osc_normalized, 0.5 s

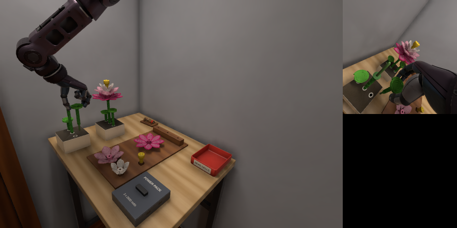R 418 -34 182, 0 1 -100, 84 -55 0, 38, tips 13 14 104, 20 64 105, 5 64 105, -9 36 47, -18 35 43. Base. Camera -127 -368 402, 92 0 -38, 3 -100 7

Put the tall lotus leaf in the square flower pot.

[-0.001, 0.100, -0.101, 0.000, 0.000, 0.000, 0.44, 0.000, 0.000, 0.000, 0.000, 0.000, 0.000, 0.000, 0.000, 0.000, 0.000, 0.000, 0.000, 0.000, 0.000, 0.000, 0.000, 0.000, 0.000]
